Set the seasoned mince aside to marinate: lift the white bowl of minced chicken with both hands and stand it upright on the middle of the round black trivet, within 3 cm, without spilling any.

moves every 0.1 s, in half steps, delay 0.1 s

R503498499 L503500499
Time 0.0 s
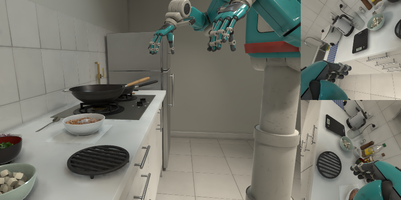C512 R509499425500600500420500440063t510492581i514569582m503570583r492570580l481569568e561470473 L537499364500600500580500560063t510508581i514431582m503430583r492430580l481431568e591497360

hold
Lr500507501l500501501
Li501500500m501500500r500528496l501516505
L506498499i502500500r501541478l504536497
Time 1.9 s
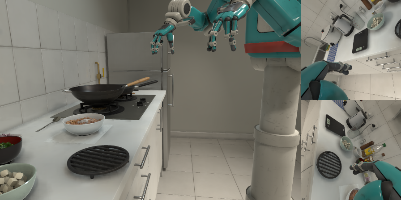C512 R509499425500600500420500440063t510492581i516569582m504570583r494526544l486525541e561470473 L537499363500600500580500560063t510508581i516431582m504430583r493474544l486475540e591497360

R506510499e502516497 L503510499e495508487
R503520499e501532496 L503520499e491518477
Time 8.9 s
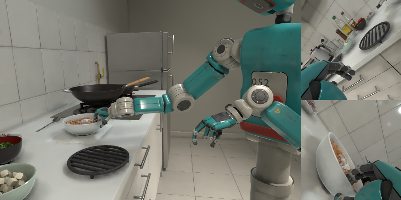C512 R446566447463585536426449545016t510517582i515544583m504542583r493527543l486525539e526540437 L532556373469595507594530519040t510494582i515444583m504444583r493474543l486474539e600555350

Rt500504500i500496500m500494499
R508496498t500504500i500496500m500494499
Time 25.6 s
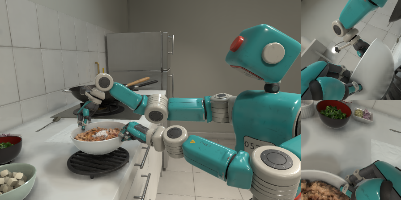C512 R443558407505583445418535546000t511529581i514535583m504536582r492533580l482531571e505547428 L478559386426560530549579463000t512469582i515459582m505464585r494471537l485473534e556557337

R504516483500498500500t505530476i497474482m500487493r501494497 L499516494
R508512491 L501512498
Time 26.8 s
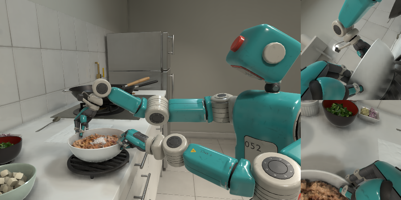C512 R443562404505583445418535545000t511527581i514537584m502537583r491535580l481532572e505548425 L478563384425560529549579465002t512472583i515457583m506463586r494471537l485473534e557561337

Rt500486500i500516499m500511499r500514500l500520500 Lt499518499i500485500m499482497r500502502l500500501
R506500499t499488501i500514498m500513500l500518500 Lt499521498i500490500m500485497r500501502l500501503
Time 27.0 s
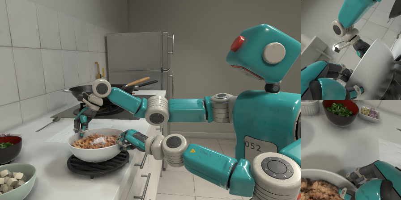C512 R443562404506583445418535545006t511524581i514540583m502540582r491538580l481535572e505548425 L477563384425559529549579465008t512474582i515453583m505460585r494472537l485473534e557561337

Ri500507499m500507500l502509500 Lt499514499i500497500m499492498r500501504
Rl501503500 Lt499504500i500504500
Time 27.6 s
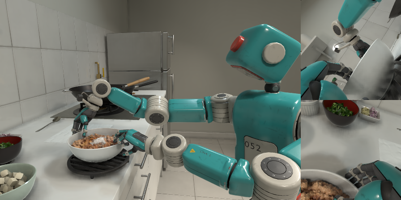C512 R443562404506583445418535545026t510513582i514550583m502549582r491549580l482550572e505548425 L477563384425559529549580465031t510490582i515449583m504448583r494474543l486474539e557561338

R507486500 L512488496
R508474503 L520478492
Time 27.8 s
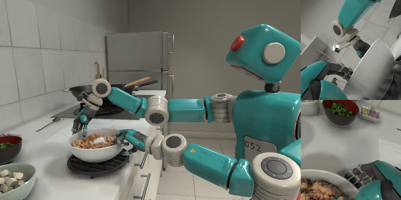C512 R443562404506583445418535545026t510513582i514549583m502549582r491549580l482550572e505548425 L477563384425559529549580465030t510489582i515449583m504449583r494474544l486474539e557561337

R511456505 L533464486
R519444508 L546450483
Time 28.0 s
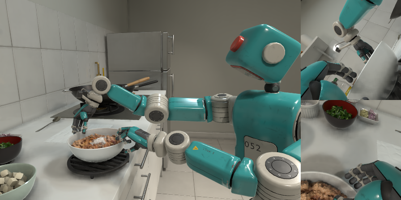C512 R443559404506583445418535545026t510513582i514549583m502549582r491549580l482550572e505546425 L480560383425559529549580465030t510489582i515449583m504449583r494474544l486474539e557560335

R535438512 L558444481e521458451
R550438515 L566444482
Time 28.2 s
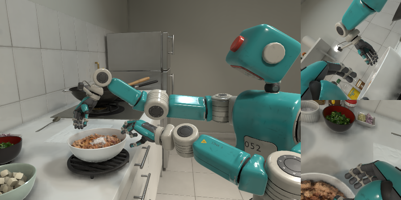C512 R444552405506583445418535545026t510513582i514549583m502549582r491549580l482550572e505542424 L485555381425559529549580465030t510489582i515449583m504449583r494474544l486474539e559557331

R560444514 L567446483
R566452516 L566452484
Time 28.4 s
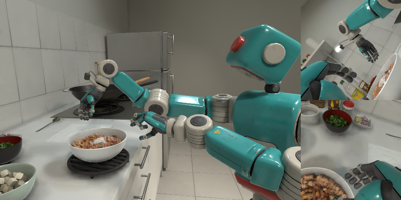C512 R450546407505583445418535545026t510513582i514549583m502549582r491549580l482550572e505542427 L492549379425559529549580465030t510489582i515449583m504449583r494474544l486474539e562552325

R560462514e508498539 L557462488
R548474511e510488546 L543472493
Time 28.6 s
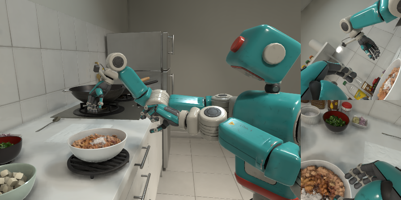C512 R456541409505583445418535545026t510513582i514549583m502549582r491549580l482550572e505543430 L498544377425559529549580465030t510489582i515449583m504449583r494474544l486474539e566549321

R530488506e507492526 L524486497
Re501498506
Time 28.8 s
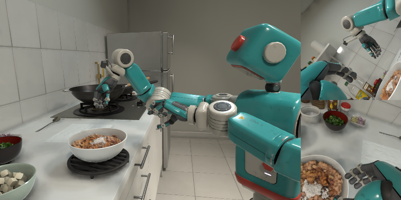C512 R461539410505583445418535545026t510513582i514549583m502549582r491549580l482550572e507542435 L502541377425559529549580465030t510489582i515449583m504449583r494474544l486474539e568546318

hold
hold
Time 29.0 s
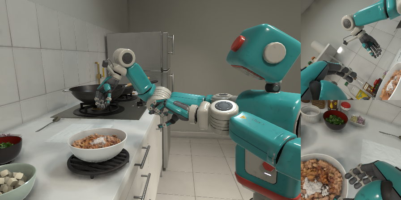C512 R461538410505583445418535545026t510513582i514549583m502549582r491549580l482550572e507542436 L502541376425559529549580465030t510489582i515449583m504449583r494474544l486474539e569546318

L504498501
hold
hold
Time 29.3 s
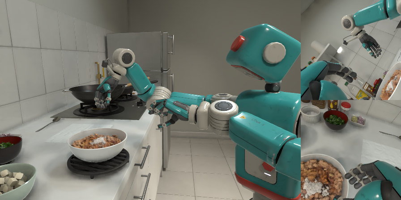C512 R461538410506583445418535545026t510513582i514549583m502549582r491549580l482550572e507542436 L502541377425559529549580465030t510489582i515449583m504449583r494474544l486474539e569546318

R503500499
hold
hold
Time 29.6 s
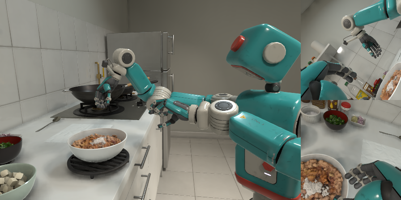C512 R461539410506583445418535545026t510513582i514549583m502549582r491549580l482550572e507542436 L502541377425559529549580465030t510489582i515449583m504449583r494474544l486474539e569546318

R504498501
hold
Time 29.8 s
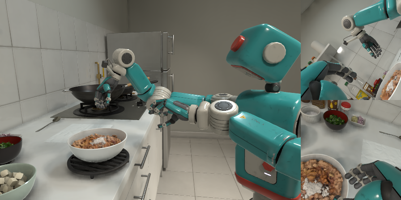C512 R461539410506583445418535545026t510513582i514549583m502549582r491549580l482550572e507542436 L502541377425559529549580465030t510489582i515449583m504449583r494474544l486474539e569546318

hold
hold
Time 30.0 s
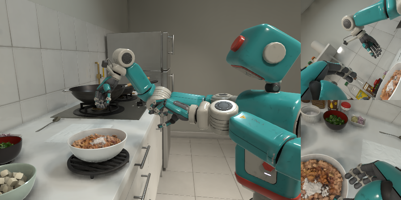C512 R461539410506583445418535545026t510513582i514549583m502549582r491549580l482550572e507542436 L502541377425559529549580465030t510489582i515449583m504449583r494474544l486474539e569546318

hold
hold
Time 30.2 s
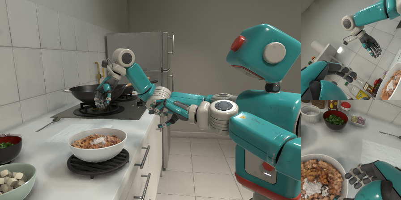C512 R461539410506583445418535545026t510513582i514549583m502549582r491549580l482550572e507542436 L502541377425559529549580465030t510489582i515449583m504449583r494474544l486474539e569546318

hold
hold
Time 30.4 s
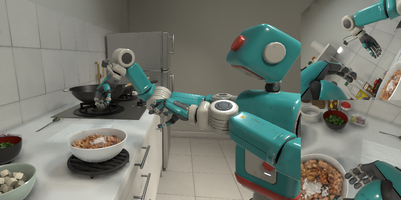C512 R461539410506583445418535545026t510513582i514549583m502549582r491549580l482550572e507542436 L502541377425559529549580465030t510489582i515449583m504449583r494474544l486474539e569546318

done
